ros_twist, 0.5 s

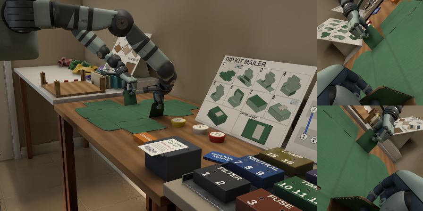R 575 -180 844, 6 17 -98, 31 93 18, 1, tips 14 26 91, 17 39 89, 6 39 53, -9 37 47. L 575 69 850, 5 -16 -99, -30 94 -17, 0, tips 14 -28 90, 16 -40 90, 5 -39 52, -9 -36 46. Base. Camera -124 -1331 1198, 51 83 -25, 85 -52 0

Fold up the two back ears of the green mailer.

right_twist: {linear: {x: 0.000, y: 0.000, z: 0.000}, angular: {x: 0.00, y: 0.00, z: 0.00}}
right_gripper: {position: 0.004}
right_thumb: {thumb_x: -0.003, thumb_y: -0.014, thumb_z: 0.007}
right_index: {index_x: -0.003, index_y: 0.006, index_z: 0.003}
right_middle: {middle_x: 0.000, middle_y: 0.003, middle_z: 0.000}
right_ring: {ring_x: 0.000, ring_y: 0.000, ring_z: 0.000}
left_twist: {linear: {x: 0.000, y: 0.000, z: 0.000}, angular: {x: 0.00, y: 0.00, z: 0.00}}
left_gripper: {position: 0.003}
left_thumb: {thumb_x: -0.005, thumb_y: 0.021, thumb_z: 0.007}
left_index: {index_x: -0.003, index_y: -0.008, index_z: 0.003}
left_middle: {middle_x: 0.000, middle_y: -0.002, middle_z: 0.000}
left_ring: {ring_x: 0.000, ring_y: 0.000, ring_z: 0.000}
cmd_vel: {linear: {x: 0.000, y: 0.000}, angular: {z: 0.000}}
